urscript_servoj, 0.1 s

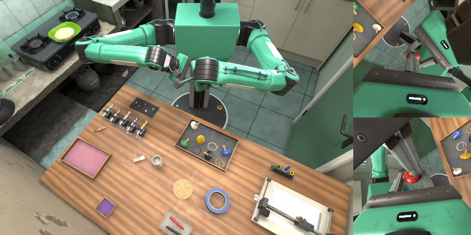R joints 109 49 -84 119 -43 53 -157, 434 -32 390, -13 80 -59, 64 -39 -66, 48. L joints 99 10 -67 79 135 -112 -163, 467 -44 412, -58 -15 -80, -76 -26 60, 0. Torso joints 647. Base. Camera 1038 -45 1035, -52 -8 -85, -9 100 -5
servoj([1.8981, 0.8504, -1.4700, 2.0853, -0.7564, 0.9216, -2.7387]) # right
rq_move(143) # right
servoj([1.7352, 0.1716, -1.1707, 1.3798, 2.3553, -1.9562, -2.8437]) # left
rq_move(255) # left
set_torso([0.647])
set_base([0.000, 0.000, 0.0000])

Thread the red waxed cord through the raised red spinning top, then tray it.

servoj([1.9025, 0.8459, -1.4708, 2.0959, -0.7618, 0.9110, -2.7246]) # right
rq_move(165) # right
servoj([1.7116, 0.2204, -1.1397, 1.4274, 2.3182, -1.8495, -2.8402]) # left
